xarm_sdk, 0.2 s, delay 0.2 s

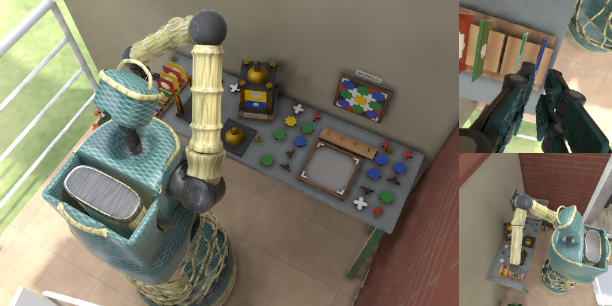R 405 286 141, 0 0 -100, -100 0 0, 14. Base. Camera -401 -694 1678, 40 29 -87, 49 -87 -6
arm.set_servo_cartesian([404.7, 286.1, 140.9, -179.8, -0.2, -90.0])
arm.set_gripper_position(106)
base.move(0.0, 0.0, 0.0)

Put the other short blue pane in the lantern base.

arm.set_servo_cartesian([402.2, 289.1, 93.1, -179.8, 0.1, -90.1])
